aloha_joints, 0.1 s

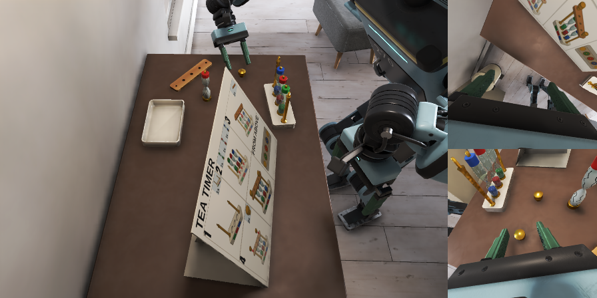R joints 114 67 -85 98 -49 66 -74, 508 -259 53, -5 75 -66, 100 5 -1, 58. L joints 156 59 -102 102 109 -101 43, 494 337 208, 0 0 -100, 0 -100 0, 110. Torso joints 276. Base. Camera 847 590 809, -19 -56 -80, -94 33 -1
[2.730, 1.030, -1.786, 1.785, 1.898, -1.762, 0.757, 1.00, 1.983, 1.168, -1.491, 1.711, -0.850, 1.153, -1.294, 0.52, 0.276, 0.000, 0.000, 0.000]

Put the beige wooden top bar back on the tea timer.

[2.730, 1.030, -1.786, 1.785, 1.898, -1.762, 0.757, 1.00, 2.050, 1.161, -1.514, 1.730, -0.983, 1.116, -1.089, 0.53, 0.276, 0.000, 0.000, 0.000]
